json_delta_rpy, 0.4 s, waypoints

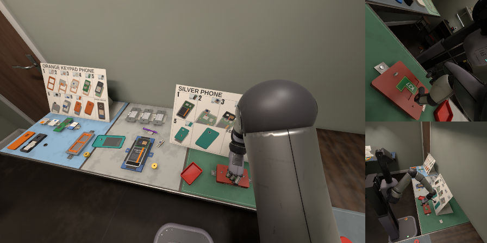R 359 -155 55, 1 3 -100, -100 8 -1, 17, tips 14 19 90, 14 60 91, 5 36 63, -8 34 55. Base. Camera 130 11 588, 67 11 -73, 15 -99 0

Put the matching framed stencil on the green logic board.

{"arm": {"position": {"x": -23.1, "y": 0.3, "z": 41.9}, "rotation": {"roll": 0.0, "pitch": 0.4, "yaw": -0.1}, "thumb": {"thumb_x": 0.1, "thumb_y": -0.4, "thumb_z": 0.1}, "index": {"index_x": 0.0, "index_y": -0.1, "index_z": -0.6}, "middle": {"middle_x": 0.0, "middle_y": 0.1, "middle_z": 0.3}, "ring": {"ring_x": 0.0, "ring_y": 0.0, "ring_z": 0.8}}, "base": {"forward": -0.1, "left": 0.1, "turn_left": 0.0}}
